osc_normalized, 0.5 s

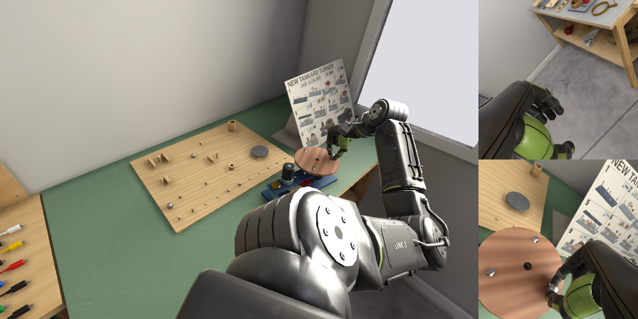R -36 -737 125, 0 0 -100, 65 -76 0, 4, tips 16 33 123, 16 58 125, 7 45 63, -10 43 56, -22 42 50. L 221 533 284, 1 0 -100, -71 -71 -1, 41, tips 15 -19 124, 21 -75 125, 4 -75 125, -13 -75 121, -28 -76 109. Base. Head -70 40. Camera 46 -79 595, 26 -72 -64, -94 -34 0

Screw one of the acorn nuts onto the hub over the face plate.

[0.231, -0.161, 0.004, 0.000, 0.000, 0.000, 1.00, 0.000, 0.000, 0.000, 0.000, 0.000, 0.000, 0.000, 0.000, 0.000, 0.000, 0.000, 0.000, 0.000, 0.000, 0.000, 0.001, -0.004, 0.002, 0.000, 0.000, 0.000, 0.16, 0.000, 0.000, 0.000, 0.000, 0.000, 0.000, 0.000, 0.000, 0.000, 0.000, 0.000, 0.000, 0.000, 0.000, 0.000, 0.000, 0.000, 0.000, 0.000, 0.000]
